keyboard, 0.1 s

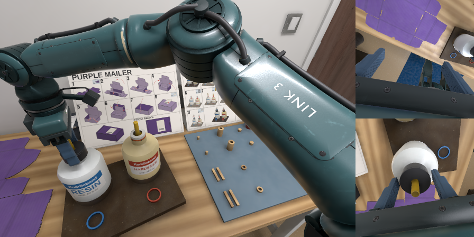R -259 297 271, 1 100 0, 48 -1 -88, 63. L -542 65 133, 0 100 0, 88 0 47, 110. Base. Head -19 36. Camera 488, 0 59 80, 100 0 0

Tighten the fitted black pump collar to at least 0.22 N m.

R> q11
